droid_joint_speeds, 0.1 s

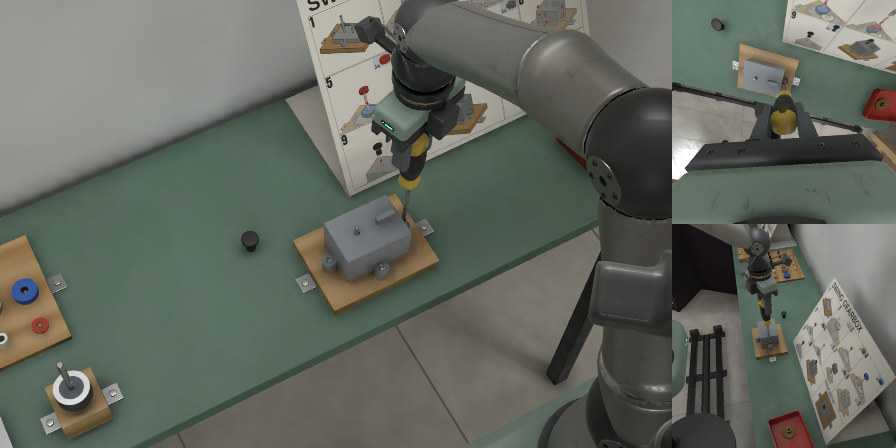R joints -29 10 -27 117 7 54 158, 450 32 217, 0 2 -100, 33 -94 -2, 31. Torso joints 505. Camera -165 480 1331, 44 -25 -86, -47 -88 1

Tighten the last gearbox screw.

[0.21, -0.01, 0.25, -0.03, -0.08, 0.04, -1.83, 0.77, 0.001]
